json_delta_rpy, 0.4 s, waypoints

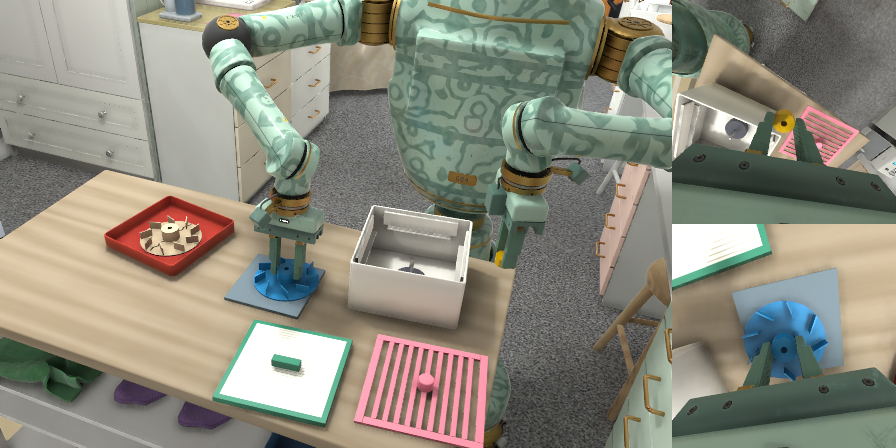R 491 -236 33, 14 0 -99, 1 -100 1, 32. L 477 126 157, 1 0 -100, 95 32 1, 28. Base. Camera 1261 97 693, -79 -25 -56, -32 95 3

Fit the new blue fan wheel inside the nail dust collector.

{"right": {"position": {"x": -13.1, "y": 40.4, "z": 91.3}, "rotation": {"roll": 0.2, "pitch": 0.1, "yaw": 7.8}, "grip": 0.25}, "left": {"position": {"x": 0.0, "y": 0.0, "z": 0.1}, "grip": 0.20}, "base": {"forward": 0.0, "left": 0.1, "turn_left": 0.0}}
